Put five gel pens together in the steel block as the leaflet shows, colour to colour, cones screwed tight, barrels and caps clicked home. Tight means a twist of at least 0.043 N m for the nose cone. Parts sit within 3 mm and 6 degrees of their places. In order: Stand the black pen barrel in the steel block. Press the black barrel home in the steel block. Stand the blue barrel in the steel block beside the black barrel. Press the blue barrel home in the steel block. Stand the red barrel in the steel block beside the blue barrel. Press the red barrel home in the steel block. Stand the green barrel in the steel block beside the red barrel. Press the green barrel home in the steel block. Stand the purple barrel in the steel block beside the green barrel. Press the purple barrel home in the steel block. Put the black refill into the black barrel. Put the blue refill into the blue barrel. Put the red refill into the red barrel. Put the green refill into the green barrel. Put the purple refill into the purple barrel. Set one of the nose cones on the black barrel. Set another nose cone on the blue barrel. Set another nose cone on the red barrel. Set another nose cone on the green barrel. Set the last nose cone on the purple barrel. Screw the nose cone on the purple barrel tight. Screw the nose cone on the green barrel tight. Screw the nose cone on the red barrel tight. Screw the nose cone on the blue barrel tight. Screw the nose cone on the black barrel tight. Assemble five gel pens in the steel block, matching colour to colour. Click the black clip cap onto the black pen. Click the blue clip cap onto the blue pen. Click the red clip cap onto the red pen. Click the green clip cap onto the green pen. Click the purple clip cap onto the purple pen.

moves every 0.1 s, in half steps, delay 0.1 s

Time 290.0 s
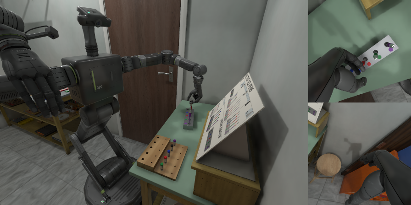C525 R431542335500600500579500439096t515488623i521606624m504606625r487607622l472604602e348539342 L562610484436576505424436506011t515467624i523441625m506441625r490460566l479461559e524541541

L499498497500370500500i501499500e480502537
Re501504498 L501498498500370500500
L501498498500370500500e483500532
L501500498500370500500
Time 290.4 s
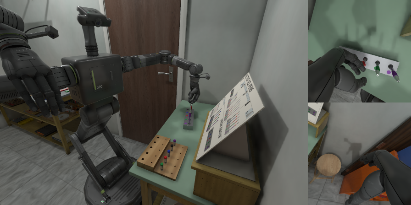C525 R431542335500600500579500439096t515488623i521606624m504606625r487607622l472604602e348539342 L563610481451577458442436451011t515467624i524440625m506440625r490460566l479461559e521541547

L502498496500370500500
L503500499499370502500
Re499500502 L503498499499378502500e496496505
L503498499499418502500
